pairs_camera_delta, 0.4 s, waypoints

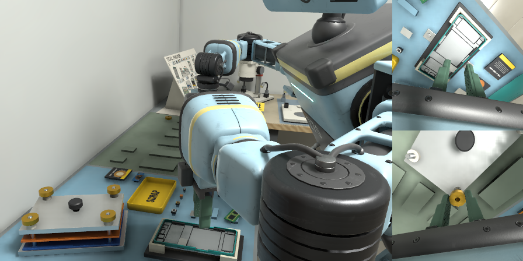R 33 -12 1078, -3 93 35, 69 28 -67, 27. L 11 165 625, -3 94 35, 27 34 -90, 27. Base. Camera 1221, 3 -94 -35

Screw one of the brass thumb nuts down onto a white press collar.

R: position x=+0 y=+9 z=+3 rotation rx=-0.3 ry=+6.3 rz=+2.5 grip=-6 | base forward=+0 left=+0 turn_left=+0.0
